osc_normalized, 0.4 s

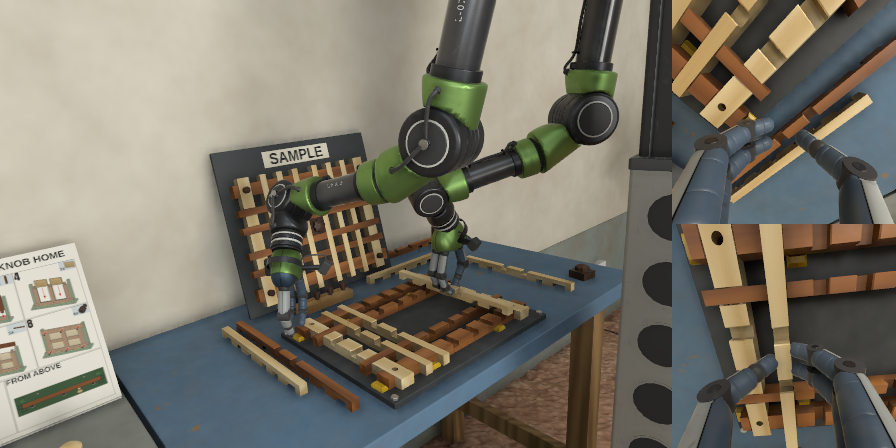R 320 -24 62, 0 0 -100, 12 99 0, 11, tips 0 -14 144, 12 13 146, -12 13 146. L 445 334 76, 1 0 -100, -57 82 0, 24, tips 0 21 145, 12 -19 146, -12 -20 147. Base. Camera -251 863 494, 70 -67 -25, -70 -70 -8

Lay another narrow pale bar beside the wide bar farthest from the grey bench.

[0.000, 0.000, 0.000, 0.000, 0.000, 0.000, 1.00, 0.000, 0.000, 0.000, 0.000, 0.000, 0.000, 0.000, 0.000, 0.000, 0.000, 0.051, -0.022, 0.008, 0.000, -0.463, 0.63, 0.000, 0.000, 0.000, 0.000, 0.000, 0.000, 0.000, 0.000, 0.000, 0.000, 0.000, 0.000]
